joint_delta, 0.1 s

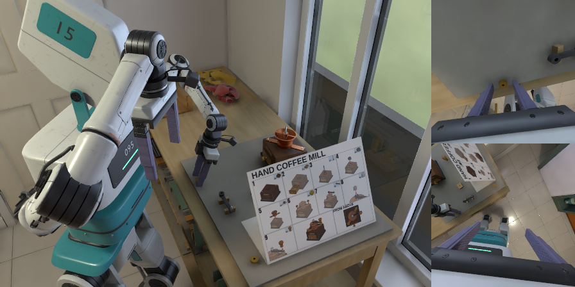R joints 133 23 -74 93 -45 115 -94, 294 -83 484, 0 0 -100, 0 -100 0, 128. L joints 84 90 -112 131 91 -75 69, 205 325 35, -29 -18 -94, 52 -85 0, 54. Torso joints 376. Base. Camera 615 -675 1001, -25 76 -60, 96 28 -4

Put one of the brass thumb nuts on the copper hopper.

L500499500499501500500462 B500500500
